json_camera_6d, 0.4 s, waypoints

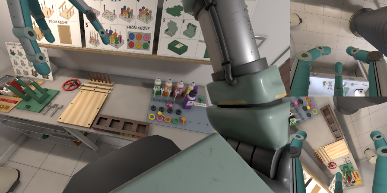R -170 -112 238, 0 64 77, -90 33 -28, 142, tips 0 -82 147, 71 41 147, -71 41 147. L -487 98 59, 0 64 77, 88 -36 31, 40, tips 0 28 146, 24 -14 146, -24 -14 146. Head -25 50. Camera 693, 0 -64 -77
{"right": {"position": [-0.170, -0.112, 0.238], "rotation": [0.429, 0.692, -0.580, -0.903, 0.329, -0.276], "gripper": 0.142, "thumb": [0.000, -0.082, 0.147], "index": [0.071, 0.041, 0.147], "middle": [-0.071, 0.041, 0.147]}, "left": {"position": [-0.487, 0.098, 0.059], "rotation": [-0.472, -0.677, 0.565, 0.882, -0.359, 0.306], "gripper": 0.040, "thumb": [0.000, 0.028, 0.146], "index": [0.024, -0.014, 0.146], "middle": [-0.024, -0.014, 0.146]}, "head": [-0.443, 0.873]}

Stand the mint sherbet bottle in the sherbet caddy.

{"right": {"position": [-0.155, -0.112, 0.269], "rotation": [0.478, 0.689, -0.545, -0.878, 0.376, -0.296], "gripper": 0.122, "thumb": [0.000, -0.070, 0.147], "index": [0.059, 0.034, 0.147], "middle": [-0.059, 0.034, 0.147]}, "left": {"position": [-0.487, 0.098, 0.059], "rotation": [-0.472, -0.677, 0.565, 0.881, -0.359, 0.307], "gripper": 0.040, "thumb": [0.000, 0.028, 0.146], "index": [0.024, -0.014, 0.146], "middle": [-0.024, -0.014, 0.146]}, "head": [-0.442, 0.873]}
